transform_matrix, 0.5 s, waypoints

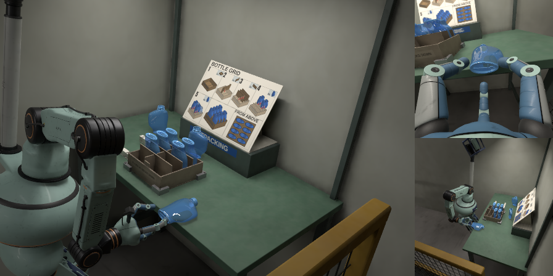R 164 -352 25, 100 2 -1, 1 -78 -63, 60, tips 0 -38 147, 33 19 147, -33 19 146. Base. Camera -447 -1148 805, 64 64 -43, 74 -67 10
matrix: 0.021 0.013 1.000 0.164 -0.629 -0.777 0.024 -0.352 0.777 -0.629 -0.008 0.025; gripper: 0.060; thumb: 0.000 -0.038 0.147; index: 0.033 0.019 0.147; middle: -0.033 0.019 0.146
base: 0.000 0.000 0.000

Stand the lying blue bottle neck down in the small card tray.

matrix: 0.032 0.027 0.999 0.195 -0.608 -0.793 0.041 -0.351 0.793 -0.609 -0.009 0.021; gripper: 0.053; thumb: 0.000 -0.032 0.146; index: 0.028 0.016 0.146; middle: -0.029 0.016 0.146
